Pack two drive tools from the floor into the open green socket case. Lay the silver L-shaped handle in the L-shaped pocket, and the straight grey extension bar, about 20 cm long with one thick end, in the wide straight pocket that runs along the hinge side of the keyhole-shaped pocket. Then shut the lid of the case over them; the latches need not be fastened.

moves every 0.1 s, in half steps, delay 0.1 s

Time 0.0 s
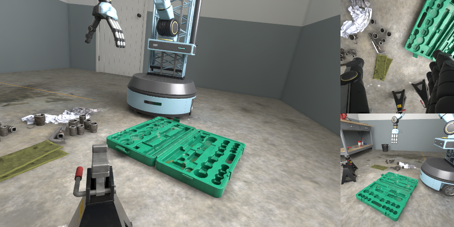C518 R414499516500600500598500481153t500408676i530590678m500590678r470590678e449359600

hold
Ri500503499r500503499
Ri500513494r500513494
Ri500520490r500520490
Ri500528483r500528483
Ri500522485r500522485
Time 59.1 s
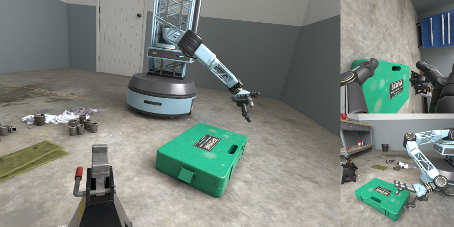C518 R628571523512541410474413457090t500442676i530625657m500556678r470624658e526487548

done
